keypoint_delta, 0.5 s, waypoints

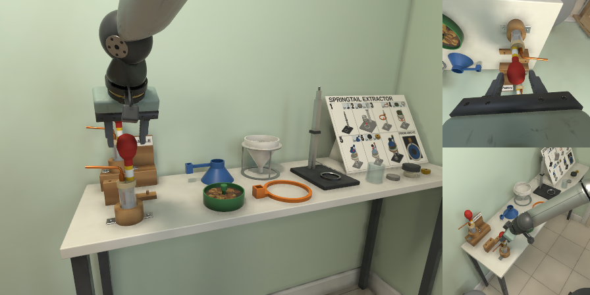R -202 120 527, -26 83 50, -89 0 -45, 54. Base. Camera 316, 0 25 97, 100 -1 0

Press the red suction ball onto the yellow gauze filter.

R532456446551500526450500475 B500500500
